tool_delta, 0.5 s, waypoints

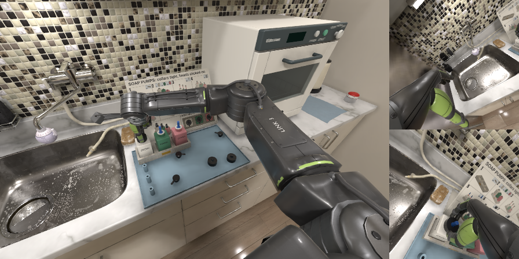R -214 426 447, -1 100 -1, -33 1 94, 32, tips 14 24 124, 24 71 125, 6 72 125, -10 43 56, -22 42 51. L -531 137 19, 0 100 0, 47 0 -88, 96, tips 15 12 123, 21 -106 124, 4 -106 125, -13 -107 122, -28 -104 102. Base. Head -28 41. Camera 1405, 0 66 75, 100 0 0

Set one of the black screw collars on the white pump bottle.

R501500500500499557499t500499500i500501500m500501500r500500501l501499501 L499500500 B500500500
